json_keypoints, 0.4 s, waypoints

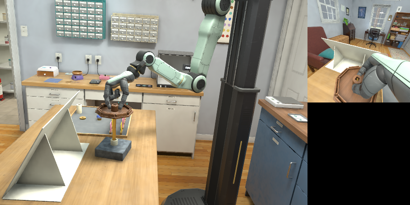R 589 250 227, 7 47 -88, 99 -14 0, 13, tips 20 34 148, 21 78 150, 8 54 76, -13 52 67. Base. Camera 639 1330 601, -19 -93 -31, -98 18 6
{"arm": {"points": [580.5, 194.1, 332.6, 572.6, 252.6, 226.9, 604.8, 248.1, 226.9], "thumb": [20.1, 34.2, 148.2], "index": [20.9, 77.8, 149.9], "middle": [8.3, 53.9, 75.7], "ring": [-13.4, 52.1, 67.3]}, "base": [0.0, 0.0, 0.000]}

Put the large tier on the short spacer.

{"arm": {"points": [580.2, 193.7, 261.0, 577.9, 251.2, 155.3, 597.7, 248.6, 155.3], "thumb": [21.7, 46.1, 145.2], "index": [22.6, 65.9, 146.8]}, "base": [-0.1, 0.0, 0.000]}
